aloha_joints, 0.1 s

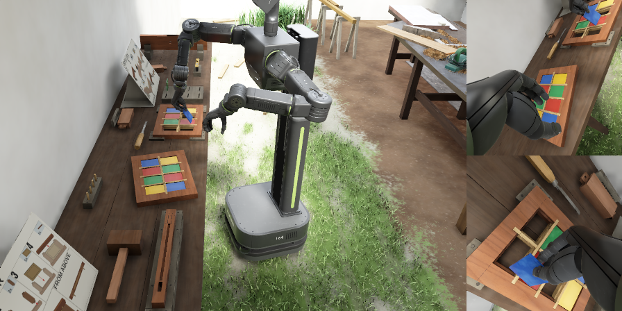R joints 94 34 -117 107 79 -71 91, 443 -122 119, -50 7 -86, 82 -29 -50, 0, tips 13 31 105, 18 44 106, 3 44 105, -10 42 103, -23 40 92. L joints 129 100 -123 120 -77 64 154, 398 358 267, 0 0 -100, -70 72 0, 39, tips 13 -14 105, 17 -65 106, 3 -65 105, -11 -66 102, -23 -68 92. Torso joints 737. Base. Camera 747 1710 1076, -25 -79 -55, -96 28 2
[2.250, 1.745, -2.150, 2.100, -1.345, 1.113, 2.681, 0.49, 0.013, -0.014, 0.105, 0.017, -0.065, 0.106, 0.003, -0.065, 0.105, -0.011, -0.066, 0.102, -0.023, -0.068, 0.092, 1.644, 0.598, -2.040, 1.861, 1.372, -1.235, 1.597, 0.00, 0.013, 0.031, 0.105, 0.018, 0.044, 0.106, 0.003, 0.044, 0.105, -0.010, 0.042, 0.103, -0.023, 0.040, 0.092, 0.737, 0.000, 0.000, 0.000]

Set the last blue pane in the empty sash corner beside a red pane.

[2.252, 1.745, -2.147, 2.102, -1.344, 1.117, 2.685, 0.49, 0.013, -0.013, 0.105, 0.017, -0.065, 0.106, 0.003, -0.065, 0.105, -0.010, -0.066, 0.102, -0.023, -0.068, 0.092, 1.625, 0.494, -2.074, 1.759, 1.428, -1.182, 1.588, 0.00, 0.012, 0.041, 0.102, 0.018, 0.038, 0.104, 0.003, 0.042, 0.104, -0.010, 0.040, 0.101, -0.023, 0.040, 0.092, 0.736, 0.000, 0.000, 0.000]
